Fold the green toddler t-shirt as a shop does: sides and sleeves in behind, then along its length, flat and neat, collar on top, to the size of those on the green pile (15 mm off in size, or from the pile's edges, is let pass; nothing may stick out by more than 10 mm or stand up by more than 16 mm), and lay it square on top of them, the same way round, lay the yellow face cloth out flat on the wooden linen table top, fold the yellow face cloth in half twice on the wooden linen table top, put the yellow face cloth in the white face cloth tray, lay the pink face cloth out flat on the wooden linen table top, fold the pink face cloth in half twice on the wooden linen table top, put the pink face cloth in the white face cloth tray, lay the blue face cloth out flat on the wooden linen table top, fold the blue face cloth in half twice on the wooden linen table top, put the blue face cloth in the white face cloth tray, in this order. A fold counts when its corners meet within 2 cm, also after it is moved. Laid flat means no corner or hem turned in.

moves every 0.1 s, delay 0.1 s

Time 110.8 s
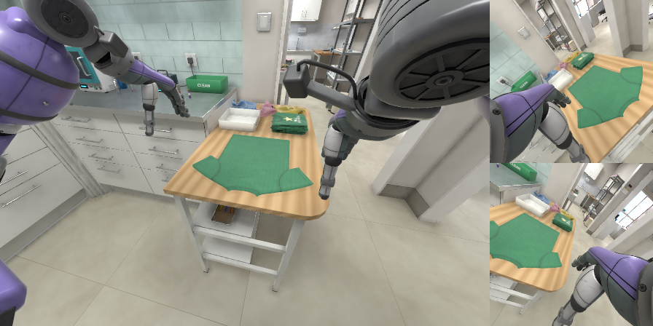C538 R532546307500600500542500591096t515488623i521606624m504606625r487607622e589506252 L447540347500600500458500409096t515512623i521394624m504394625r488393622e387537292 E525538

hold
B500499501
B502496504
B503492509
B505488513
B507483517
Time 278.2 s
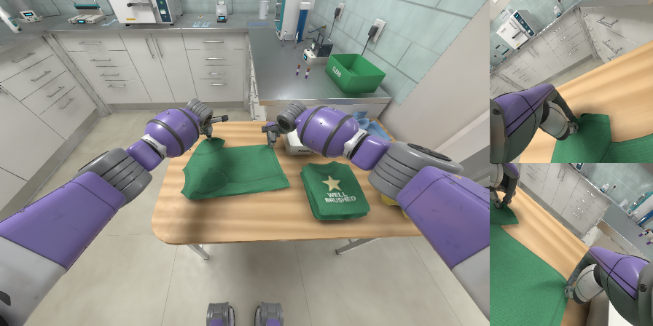C551 R522622374501600493483507598000t516538623i517554624m506545563r490543556e568559293 L455624384501600496529496404000t516460623i517445624m506455563r490457556e432565294 E500552

L500503499r500499499
hold
L500502499
hold
hold
L500503499
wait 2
L500499499
L500497499
L500495499
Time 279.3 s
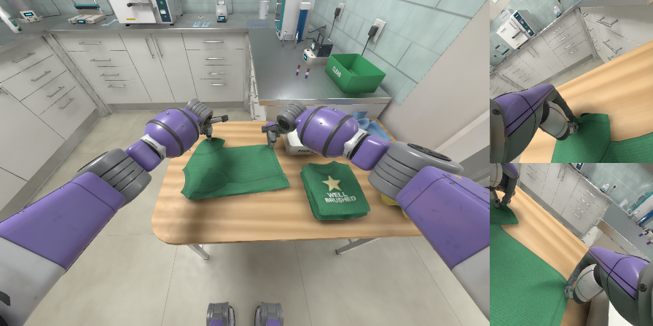C551 R522622374501600493483507598000t516538623i517554624m506545563r490543556e568559293 L455624384501600496529495404000t516460623i517445624m506455563r490457555e432565293 E500552

L500494499
L500493499
L500494499
L500496500
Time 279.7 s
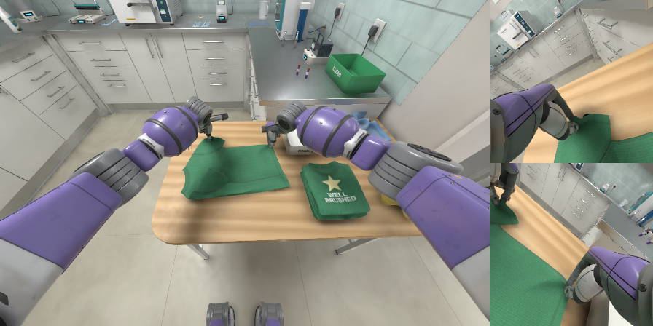C551 R522622374501600493483507598000t516538623i517554624m506545563r490543556e568559293 L455622383501600496529496404000t516460623i517445624m506455563r490457555e431565293 E500552

hold
hold
hold
R500499499 L500496498501501500500
R500498499502500500500 L500492497
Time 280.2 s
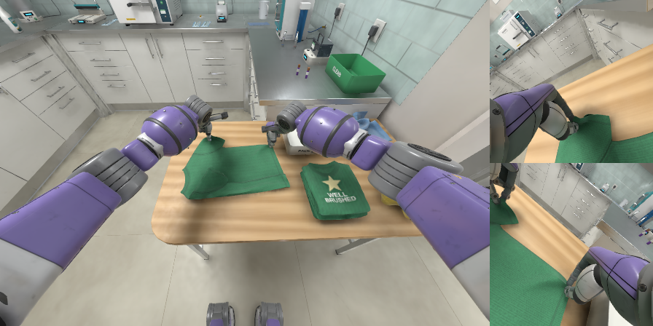C551 R522622374501600493483507598000t516538623i517554624m506545563r490543556e568559293 L455621383501600496529495404000t516460623i517445624m506455563r490457555e430565293 E500552

R501498498503500500500 L500490495502500500500
R501498497503500501500 L500489494502500501500
R502498497503500501500 L500488494502501501500
R502497497504500501500 L501487493502501501500
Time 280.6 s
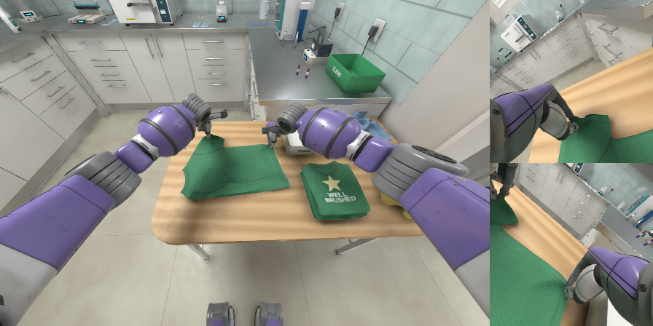C551 R522621373501600497483503599000t516538623i517554624m506545563r490543556e572560291 L455616382500600499528499404000t516460623i517445624m506455563r490457555e425566291 E500552

R501497497505500501500 L501487491503501500500
R501497496505500501500 L502487490503501500500
R502498496505500501500 L501487489503501501500
R502498496505500501500 L502487488503502501500
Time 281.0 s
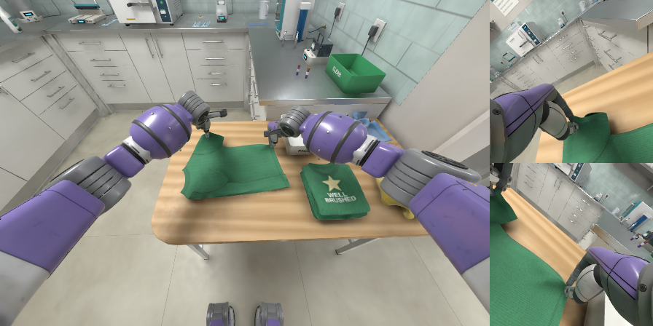C551 R523620372500600503483497598000t516538623i517554624m506545563r490543556e574561289 L455612379500600502527502404000t516460623i517445624m506455563r490457555e421566289 E500552

R503498496506500501500 L502487486504502501500
R502498495507500501500 L502488484505502501500
R503498493507500501500 L502488480505503501500
R502497493508500502500 L503487478506503501500e481501488
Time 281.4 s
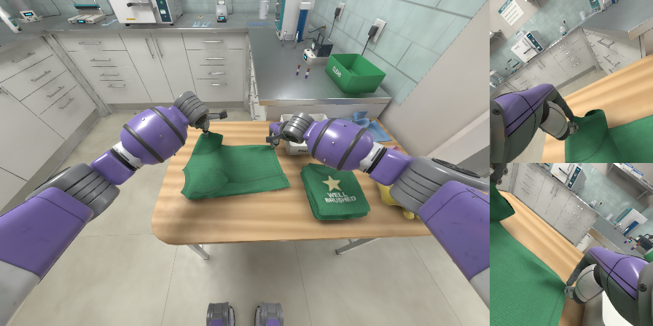C551 R524619371498599513483487598000t516539623i517554624m506545563r490543556e580563285 L456606372498600509524510403000t516460623i517445624m506455563r490457555e414568284 E500552

R503499493508500502500 L504488477506503502500
R502499493508500502500 L505490476507503502500
R502499493508500501500 L504493476507503502500
R502499493509500501500 L504495476507503501500
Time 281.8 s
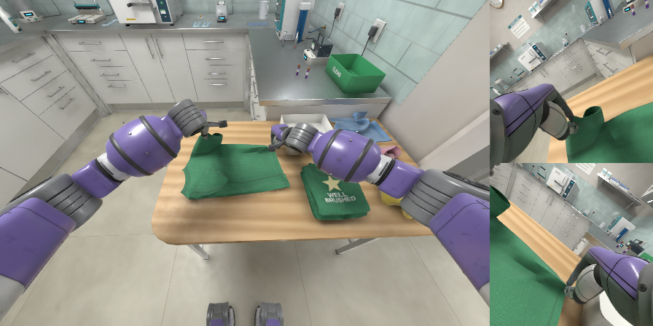C551 R524618368496597522483477596000t516539623i517554624m506545563r490543556e583566281 L457602364497598518520518404000t516460623i517445624m506455563r490457555e409569281 E500552

R502501493508500501500 L504498476507503501500
R501501493508500502500 L504502477507503501500
R501501493508500502500 L504504478507502501500
R502502493507500501500e506507489 L503506479508502501500t500493498
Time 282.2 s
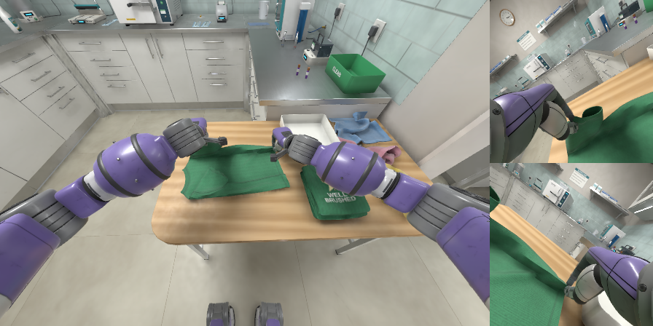C551 R525618366494594534484466593000t516539623i517554624m506545563r490543556e586570275 L459600355496596528515529405000t516460623i517445624m506455563r490457555e403572274 E500552

R502501494507500501500e505506490 L503507479508502501500e491506485
R501502494507500501500 L503508479508502501500
R501502494507500502500 L504507481507501501500i500507498
R501503494507500501500 L503509482507501501500
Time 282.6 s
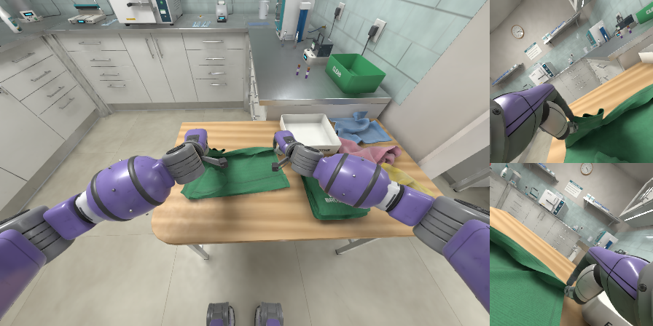C551 R525618363492589544485455588000t516539623i517554624m506545563r490543556e588574269 L460603345496591541512541409000t516460623i517444624m506455563r490457555e399576265 E500552

R502502495507500501500 L503509483506502501500
R501502495506500501500 L503510484506502501500t501492497i502508497
R501502495505500501500 L502511486505502501500
R501502496504500501500 L502511487504502501500
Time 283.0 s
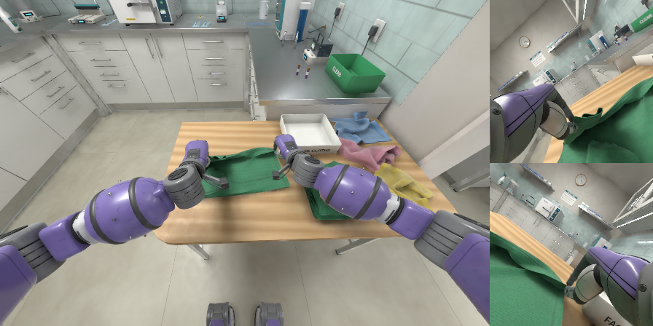C551 R526619361491585552485447584000t516539623i517554624m506545563r490543556e588577264 L462606339495587549510549413000t516460623i517444624m506455563r490457555e398579259 E500552

R500503496504500501500i501493498 L502512488504502500500i501508497
R500503496504500501500 L502512489504501500500e498503491
R500503497504500500500 L502512490504501500500
R501502498504500500500t501507498 L501511491504501501500
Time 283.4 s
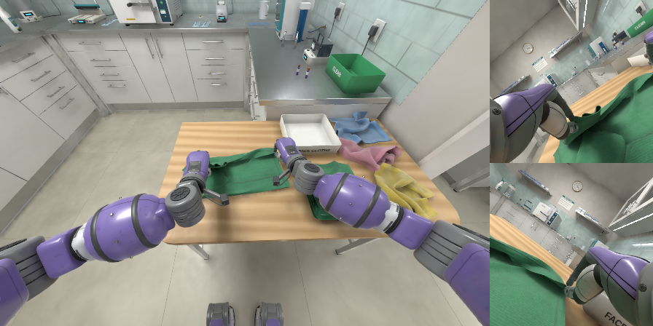C551 R526620360490582556486443581000t516538623i517553624m506545563r490543556e588579262 L462610335496585553507553416000t516460623i517444624m506455563r490457555e397580256 E500552

R501502498503500501500i501493497 L501511492503501501500
R500502498502500501500 L501509493502501500500
R500501499t501508498 L501505496501501500500
hold
